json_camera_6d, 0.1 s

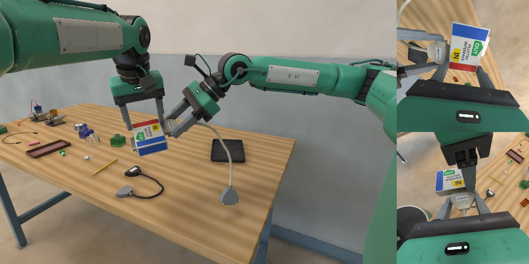R -65 -16 583, -73 66 17, -33 -57 75, 55. L -134 -27 574, 3 77 63, -94 23 -24, 69. Camera 457, -1 -93 -37
{"right": {"position": [-0.065, -0.016, 0.583], "rotation": [-0.597, -0.492, -0.634, -0.334, -0.566, 0.754], "gripper": 0.055}, "left": {"position": [-0.134, -0.027, 0.574], "rotation": [0.335, 0.590, -0.734, -0.942, 0.232, -0.243], "gripper": 0.069}}

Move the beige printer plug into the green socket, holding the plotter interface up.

{"right": {"position": [-0.057, -0.020, 0.585], "rotation": [-0.605, -0.487, -0.631, -0.334, -0.564, 0.755], "gripper": 0.045}, "left": {"position": [-0.143, -0.026, 0.572], "rotation": [0.327, 0.596, -0.733, -0.945, 0.204, -0.255], "gripper": 0.059}}
